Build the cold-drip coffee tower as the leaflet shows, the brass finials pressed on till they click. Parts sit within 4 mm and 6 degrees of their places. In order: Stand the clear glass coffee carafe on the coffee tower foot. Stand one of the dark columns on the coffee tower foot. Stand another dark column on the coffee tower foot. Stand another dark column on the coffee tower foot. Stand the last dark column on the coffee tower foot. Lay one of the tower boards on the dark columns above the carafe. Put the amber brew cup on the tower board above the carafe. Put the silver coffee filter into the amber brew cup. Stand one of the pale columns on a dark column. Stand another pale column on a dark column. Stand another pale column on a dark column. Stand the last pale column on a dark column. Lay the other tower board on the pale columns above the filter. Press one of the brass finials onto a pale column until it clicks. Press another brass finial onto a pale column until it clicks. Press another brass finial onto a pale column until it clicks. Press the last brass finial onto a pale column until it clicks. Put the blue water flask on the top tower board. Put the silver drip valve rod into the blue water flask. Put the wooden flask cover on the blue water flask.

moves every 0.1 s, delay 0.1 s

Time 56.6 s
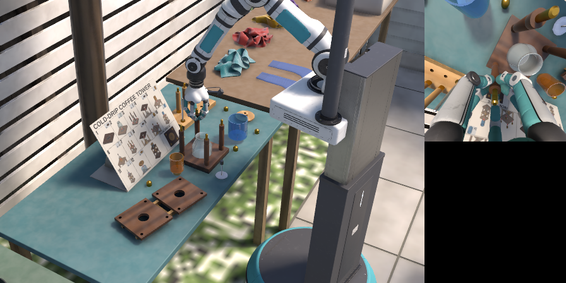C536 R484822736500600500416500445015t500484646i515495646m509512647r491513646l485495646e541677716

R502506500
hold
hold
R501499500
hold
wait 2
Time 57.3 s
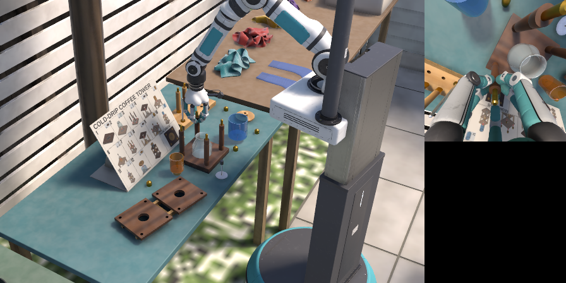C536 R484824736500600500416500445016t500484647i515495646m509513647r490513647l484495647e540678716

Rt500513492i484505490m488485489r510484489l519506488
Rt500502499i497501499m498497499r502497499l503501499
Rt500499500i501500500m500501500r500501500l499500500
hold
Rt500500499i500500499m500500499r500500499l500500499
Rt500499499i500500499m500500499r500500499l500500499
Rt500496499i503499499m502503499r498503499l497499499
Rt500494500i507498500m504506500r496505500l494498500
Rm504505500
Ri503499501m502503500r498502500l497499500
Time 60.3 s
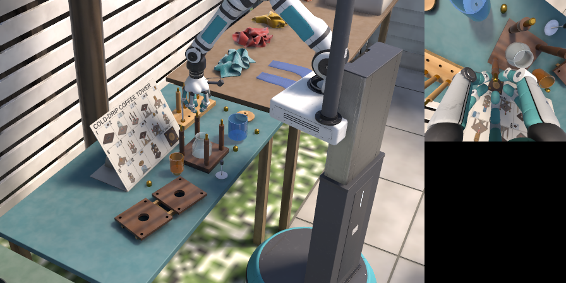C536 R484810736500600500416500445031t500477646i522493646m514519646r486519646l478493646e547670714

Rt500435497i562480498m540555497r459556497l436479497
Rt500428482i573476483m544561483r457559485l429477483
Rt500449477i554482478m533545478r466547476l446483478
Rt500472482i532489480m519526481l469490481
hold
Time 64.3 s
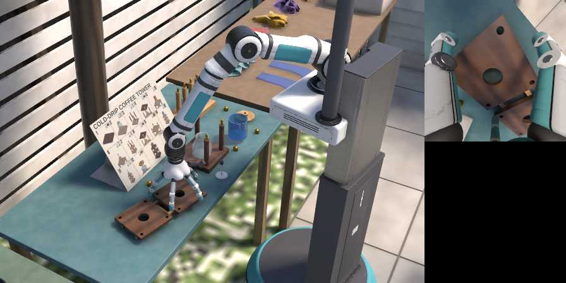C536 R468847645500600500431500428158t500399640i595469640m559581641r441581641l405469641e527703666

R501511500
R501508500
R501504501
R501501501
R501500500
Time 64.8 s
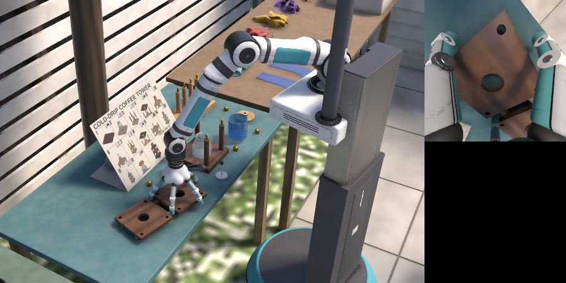C536 R468852645500600500431500428158t500399640i595469640m559581641r441581641l405469641e526707665

hold
hold
Rt500503502i499500501m499498502r502498502l502501502
Rt500507504i496501503m497495504r504495504l506502504
Rt500510505i492503505m495493505r506492505l509503505
Rt500511504i490503505m493491504r506491504l510503504
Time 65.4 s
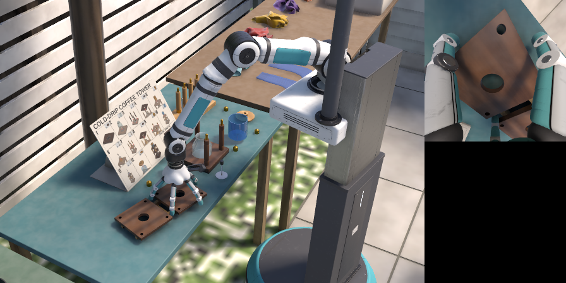C536 R468853645500600500431500428158t500403642i594469641m558579642r442579642l407470642e526708665

Rt500506502i489504504m493491503r507491503l511503503
Rt500494497i490503502m495494501r499501499l509503501
Ri491503501m501502499r497503499l509503500
Rt500499500i497501501m497496502r503495502l502501501
Rt500507503i490504504m492489505r510487505l510503504
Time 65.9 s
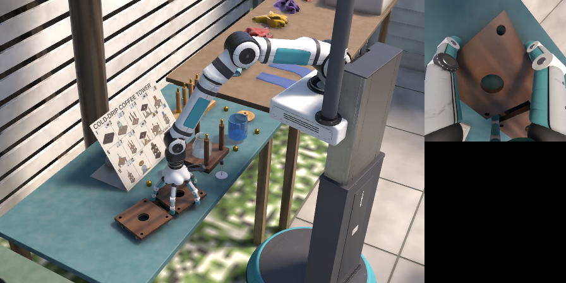C536 R468853645500600500431500428158t500404643i582473646m552572645r446574645l419474646e526708665

Rt500512505i482506505m487482506r514481506l518505505
Rt500512504i478507505m486481505r513481504l521507504
hold
hold
hold
R502491501l520506504
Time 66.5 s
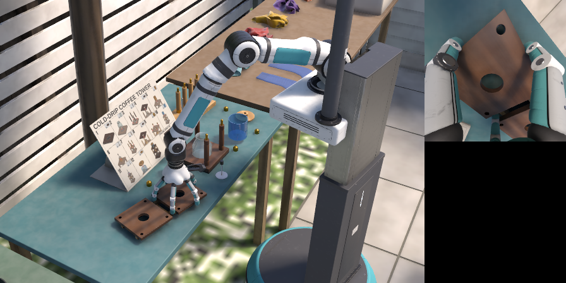C536 R467852645500600500431499428158t500407645i581474647m551570647r450569646l420474647e526708665

R502480501
R500466503m491484504r508483504
R498455507500499500500t500512504m496484503r504484504
R496450515
R494451522500498500500m498483503r503483503
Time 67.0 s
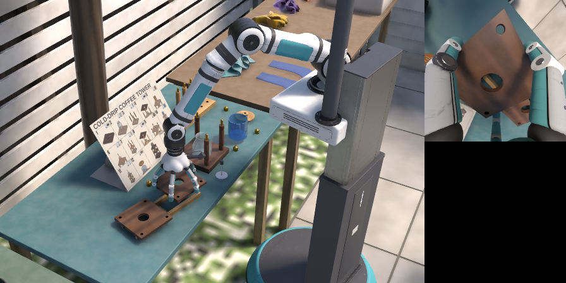C536 R467836648500600500432499427156t500407644i581473647m546569648r454569647l420474647e529697667

R493454530500497500500
R494458535500497499500i479506504m499483503r502482503
R497463540501497499500
R500468544501496500500m500482503r500482503
R504472546500496500500
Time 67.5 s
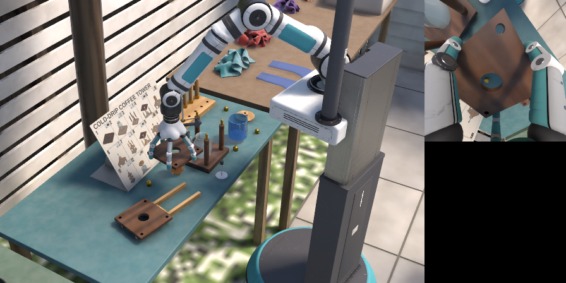C536 R464814667500600500436500423156t500406644i581473647m546568648r454568648l420473647e535681679

R509475548500496500500m502483502r499482502l521508504
R514480549501496500500
R519484548501495500500
R525489546500495500500
R529493545500496500500
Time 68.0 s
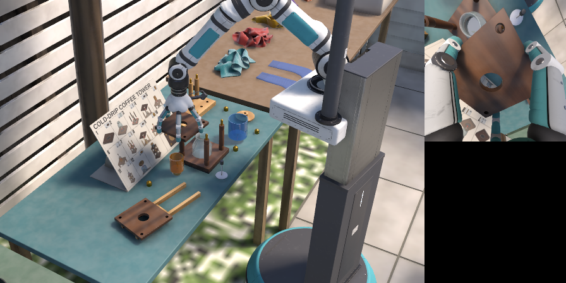C536 R470803693499600499443499418156t500406644i581472647m547567648r453567648l420473647e543670692

R533500541501496499500
R533506534501496499500
R528511524501497500500
R521514516501498500500
R512513508
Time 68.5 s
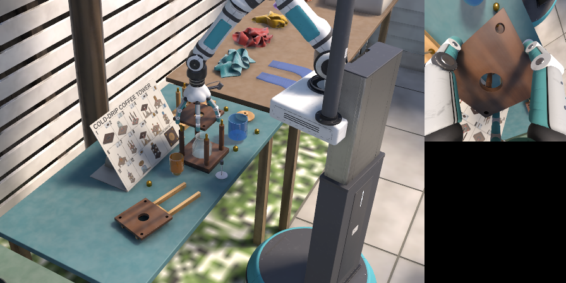C536 R486806712499600500449499414156t500406644i581472647m547567648r453567648l420473647e550664701

R504510502
R502505500t500514505r498483502l521507504
hold
hold
hold
hold
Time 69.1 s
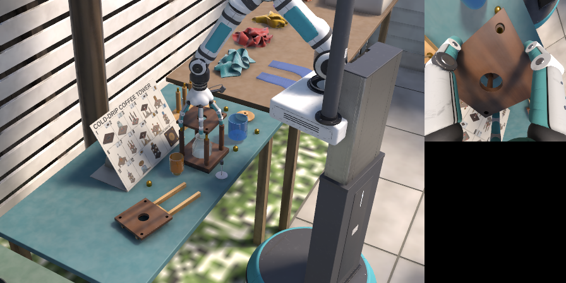C536 R488810713500600500449500414156t500405644i581472647m547567648r453567648l420473647e548665703

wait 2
R501500500
R501502499
R501503499
R501504499t500516505m502485502l521506504
R502504500
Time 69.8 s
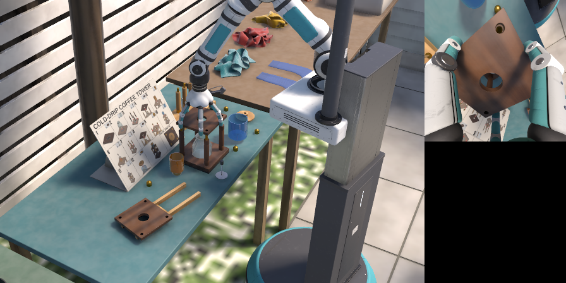C536 R488812712500600500449500414156t500405644i581472647m547567648r453567648l420473647e547666703

R502504500
R501504500
R501504500
R501504500i479506504r498484502
R501504501
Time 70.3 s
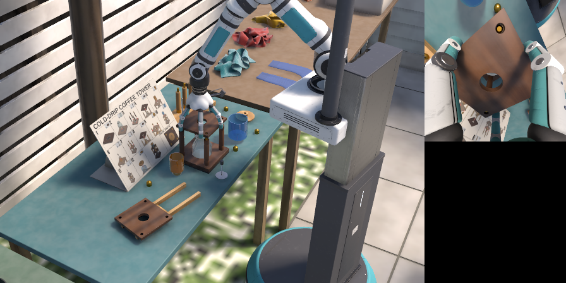C536 R488815712500600500449500414156t500406644i581472647m547567648r453567648l420473647e546668703

R502504501
R502504500
R502504500
R501504500
R501504500
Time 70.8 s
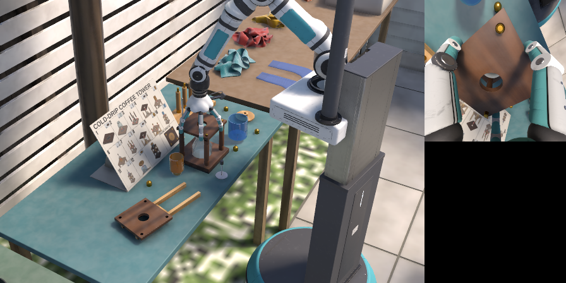C536 R488818712500600500449500414156t500406644i581472647m547567648r453567648l420473647e544670703

R501504500
R502503500
hold
Ri478505504m502486502r498485502
hold
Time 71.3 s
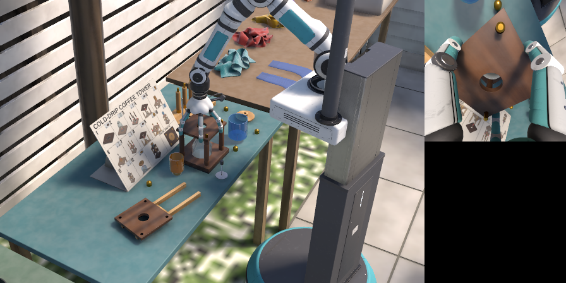C536 R488820712500600500449500414156t500406644i581472647m547568648r453567647l420473647e543671704

hold
Rt500510504i487503504m499493502r499491502l513503503
Rt500502501i498501501m500499501r500498501l502501501
R501500500t500499500i501500500m501500500r499500500l499500500
hold
Rt500499500i500499500m501500500r499500500
Ri500499500m501500500l500500501
Rt500497499i503499500m503503500r497503500l497499500
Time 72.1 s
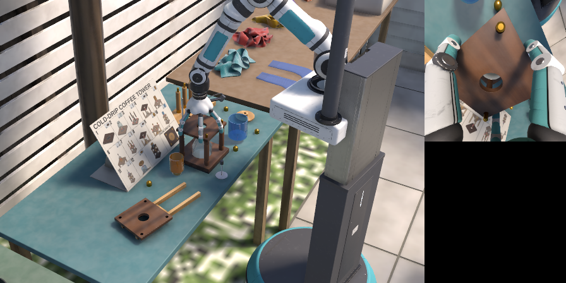C536 R488820712500600500449500414158t500403643i583471646m548570647r452570647l418472647e542671704

Rt500496497i508498497m507506497r493507497l491497497
Ri509498496m508508495r493508495l490497495
Rt500501500i506499497r494506496l493499496
Rl497500498
Rt500503501
hold
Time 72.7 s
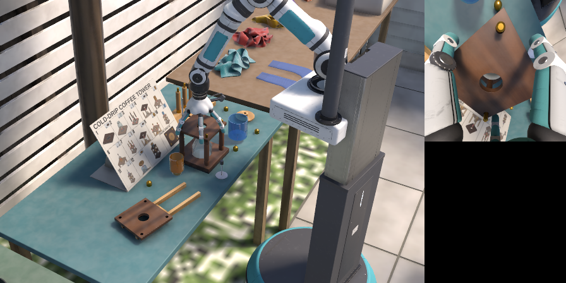C536 R488820712500600500449500414158t500401642i592469643m556578643r443578643l408470642e542671703

Rm501500500
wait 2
R502491500
R501482500
R499475498500501500500
R497472496500503500500t500501501i497501501m498498501r501498501l501500500
R496479495500504500500t500505503i494503503m496495503r503495503l504501503
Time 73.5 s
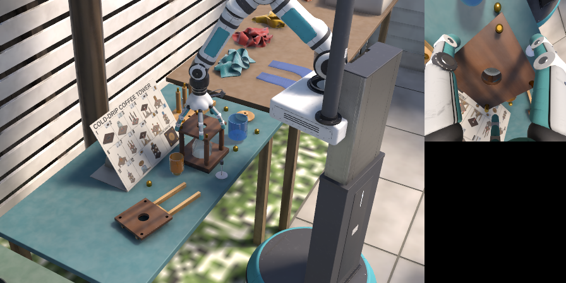C536 R488814712500600500448500414158t500403642i592469643m557579643r443578643l408470642e546668703

R496488494500504500500t500508505i491503504m495493504r505493504l507502504
R495493494500504500500t500510504i490504503m494491503r507492503l510503504
R495494494499505500500t500509502i491503502m494492502r506492502l511504502
R495495494499505500500t500506500i491503500m494492500r506492500l510503500
R495496493500505500500t500504500i491503500m495493500r506492500l509503500
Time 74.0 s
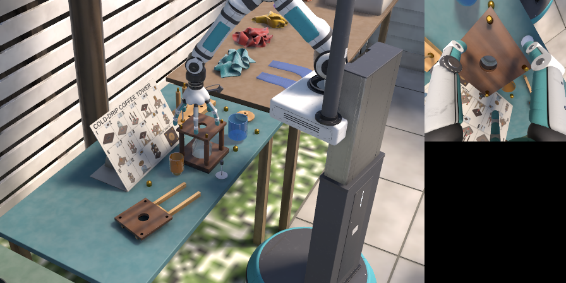C536 R484807709500600500441500419154t500414647i580474647m550569647r450569647l418473647e549665701

R496497493500505500500t500504500i491503500m494492500r506492500l509503500
R496498494500505500500t500506500i491503500m494492500r506492500l509503500
R495498494500504500500t500509500i490503500m494491500r506491500l510503500
R495498494500504501500t500509500i489503500m494491500r506491500l510504500
R495499494500505501500t500509500i489504500m494491500r506491500l511504500
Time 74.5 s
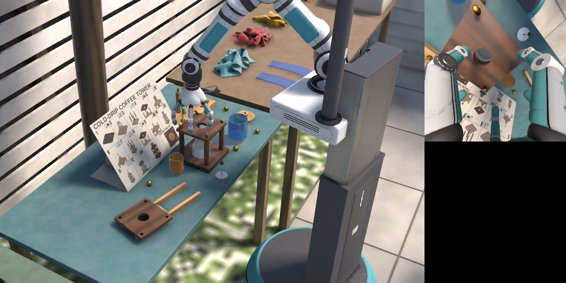C536 R481806705500600500434500425127t500424647i566479647m541556647r460556647l433478647e547666699

R496499494500505500500t500509500i489504500m493491500r507491500l511504500
R496499494500505500500t500509500i489504500m493491500r507491500l511503500
R495500494500504500500t500509500i495501500m497496500r503496500l505501500
R495500494500504500500t500509500i495501500m497496500r503496500l505501500
R496500494500505500500t500509500i497501500m498497500r502497500l504502500
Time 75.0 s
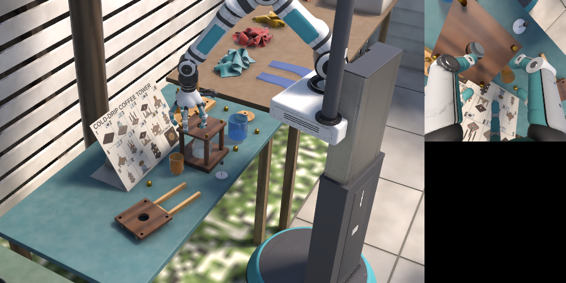C536 R477806702500600500428500431096t500439647i551484647m532544647r469543647l448483647e546667697

R495500494500505501500t500504500
R495501493500505501500t500505500l502501500
R496501493500505500500t500503499i496501499m498497499r502497499l504501499
R496502494499504500500t500507498i490503498m494492498r506492498l509503498
R495502495499504500500t500501500i499500500m500499500r500499500l501500500
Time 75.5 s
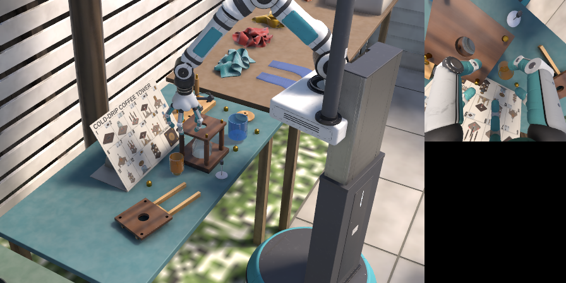C536 R474807698500600500421500438085t500448647i547485647m529540646r471540647l453485646e544669695

R495502494500505500500t500500501i503499501m502502501r498503501l497499501
R496502494500505500500t500499501m503504501r497504501
R496503494500504500500
R495504494500504501500
R495504493500505501500i501500500
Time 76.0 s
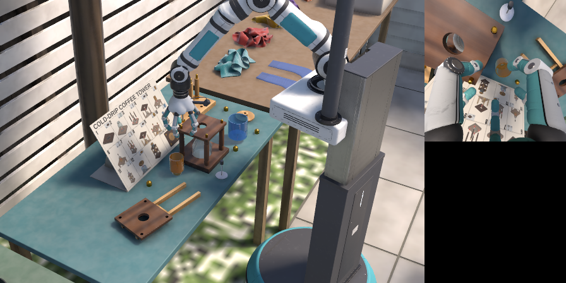C536 R471809695500600500416500445083t500450647i547485647m529540647r471540647l453485647e541672694

R495504494500505500500
R495505494500505500500
R495508493500505500500
R494511492500506500500
R494514492500505501500
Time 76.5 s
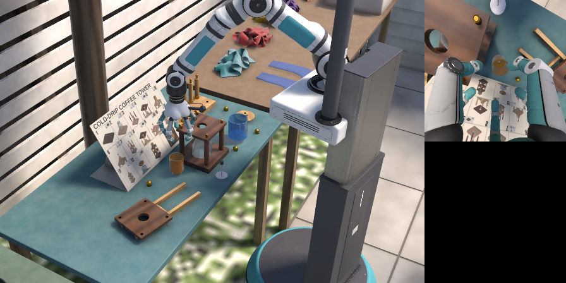C536 R467812691500600500411500454083t500450647i547485647m529540647r471540647l453485647e538676692

R495517494500504501500
R498522497500503500500
R500527499
R501528500
R502525500
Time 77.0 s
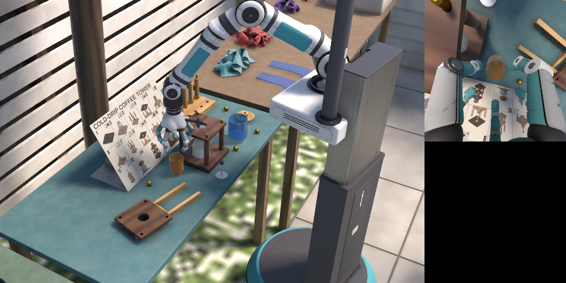C536 R464824688500600500408500460083t500450647i547485647m529540647r471540647l453485647e532685690

R502518500
R501510500
R501504500
hold
hold
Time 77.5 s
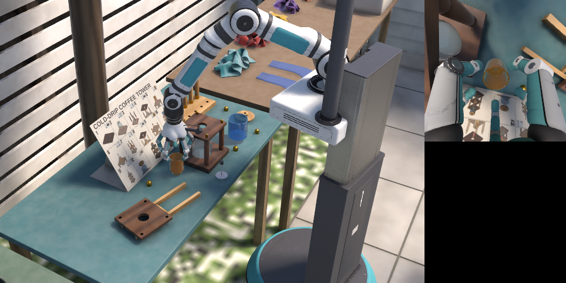C536 R464833688500600500408500460083t500450647i547485647m529540647r471540647l453485647e528691690

R502504500
R503509499
R503513499
R502513500
R501510500
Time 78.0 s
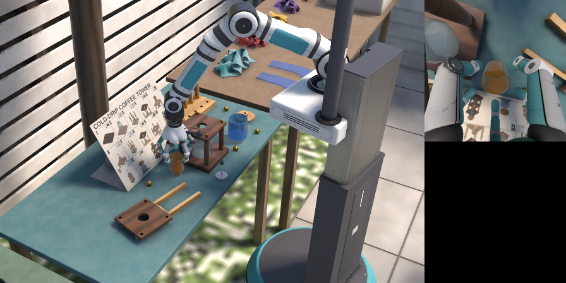C536 R465837688500600500408500460083t500450647i547485647m529540647r471540647l453485647e527693690

R501506500
R501502500
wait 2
Rt500502500i498501500m499499500r501499500l502500500
Rt500506500i495502500m497496500r503496500l505501500
Rt500509500i492503500m495493500r505493500l508503500
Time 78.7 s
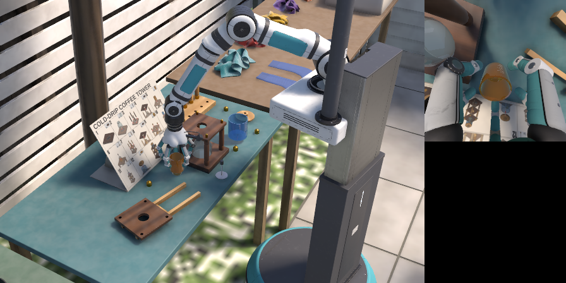C536 R465841688500600500408500460083t500451647i547485647m529540647r471540647l453485647e526696690

Rt500510500i490503500m494491500r506491500l510503500
Rt500511500i489503500m493491500r507491500l511504500
Rt500511500i489503500m493491500r507491500l511504500
Rt500506500i493502500m493491500r506492500l510503500
Rt500500499i499500500m500500499r500499500l502501500
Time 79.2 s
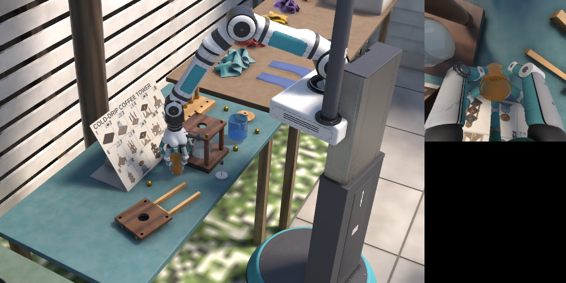C536 R465841688500600500408500460055t500465647i534489647m521529647r479529647l466489647e526696690

Rt500507497i491503497m495494497r504494497l507502497
Rt500513495i484505493m491488494r509489494l513505494
Rt500516494i479507491m488483492r512484492l519506492
Rr512484492l518506492
Rl518505492
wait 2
R501491500
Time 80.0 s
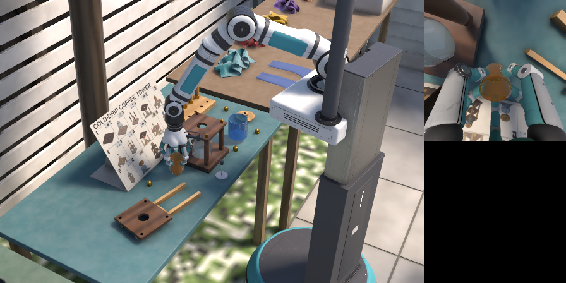C536 R465841688500600500408500460052t500467647i533489647m520528647r480527647l469490647e526696690

R501482500
R500474499
R500468498
R499459497
R500451498
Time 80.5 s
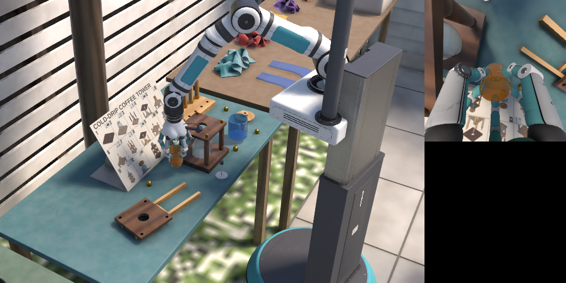C536 R464829687500600500408500460052t500467647i533490647m520528647r480527647l469490647e529689690

R505448504
R511448510
R517451517
R520455522500501500500
R524459526
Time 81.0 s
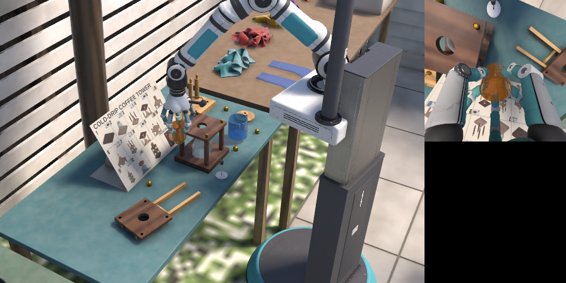C536 R469801693499600500408499460052t500467647i533490647m520528647r480527647l469490647e542670692

R527464529
R530471532
R532481534
R529497531
R524512525
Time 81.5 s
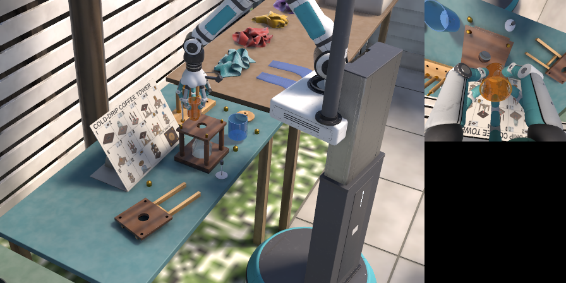C536 R484787709499600500408499460052t500467647i533490647m520528647r480527647l469490647e560657699

R515522516
R508524508
R504518502
R502511500500500500500
R502504500
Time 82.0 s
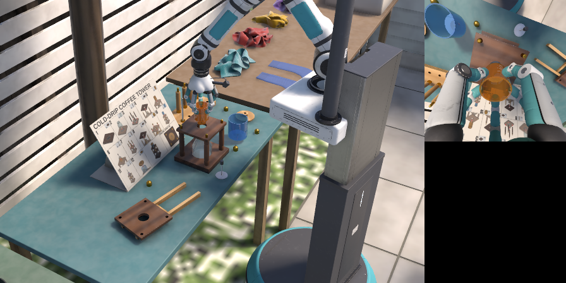C536 R490798715500600500408500460052t500467647i533490647m520528647r480527647l469490647e557658702

hold
hold
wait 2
Ri481507491m489482491r513485491
hold
hold
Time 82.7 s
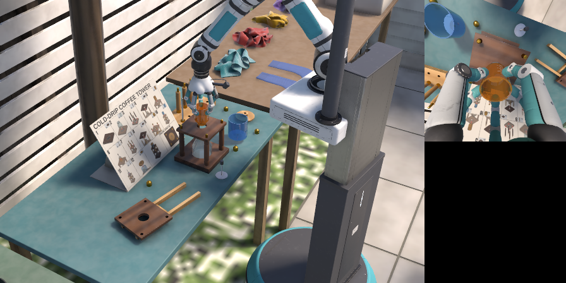C536 R490798715500600500408500460052t500467647i533489647m521528647r481527646l469490646e556659703

R501500500
R501503500
R501504500
R501504500
R501504500
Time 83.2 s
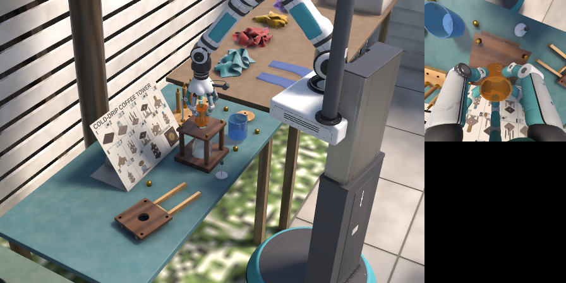C536 R490800715500600500408500460052t500467647i533489647m521528647r481527646l469490646e555660703

R502504501
R502504501
R502504500
R501504500
R501504500
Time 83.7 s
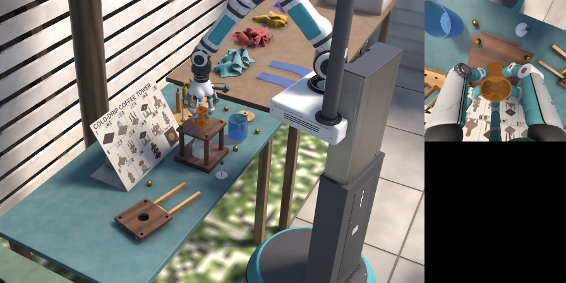C536 R490803715500600500408500460052t500467647i533489647m521528647r481527646l469490646e554661703

R502504500
R502504500
Rt500514495m488484492r512485492
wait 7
Rt500507498i490504497m494491497r506492497l509502497
Rt500499500i499500500m500499500r500499500l501500500
Ri501500500m500501500r500501500l499500500
hold
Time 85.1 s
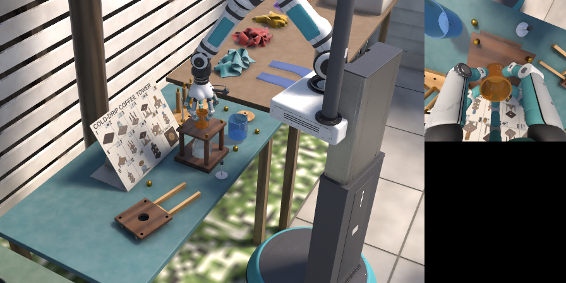C536 R490805715500600500408500460054t500465647i534489647m521529647r480528647l468490647e552662703

Rt500500499m500500499r500500499
Rt500499500i501500500m501501500r500501500l499500500
Rt500495500i504499500m503504500r497504500l495498500
Rt500492500i507498500m504506500r495506500l492497500
Rt500494500i505498500m503504500r496504500l494498500
Rt500498500m501501500r498502500l497499500
Ri500500499
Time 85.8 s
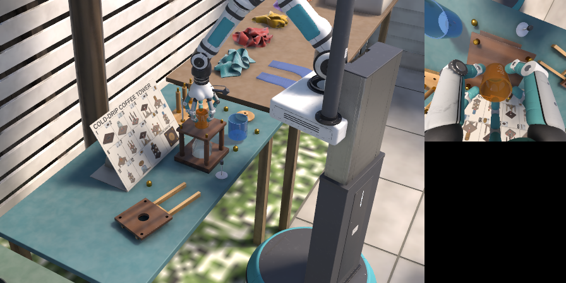C536 R490805715500600500408500460069t500458647i541487647m525535647r475534647l460487647e552663703

Rm499499500
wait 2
R501490500
R502481500
R504472497500499500500
R507469491500498500500t500502500i499500500m499498500r501499500l502500500
R515477479500496500500t500506500i496501500m497496500r503496500l505502500
